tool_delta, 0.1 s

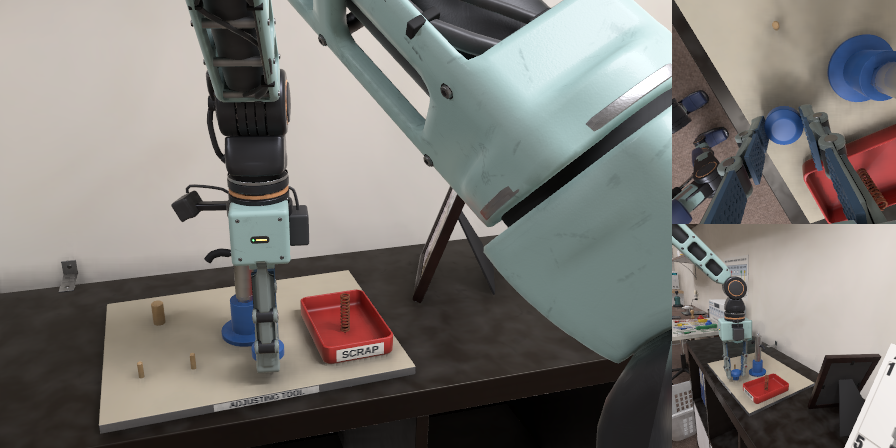R -83 414 643, 0 100 0, -9 0 100, 36. Camera 466, 0 38 92, 100 1 0

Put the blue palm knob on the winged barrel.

R500499471500501497494
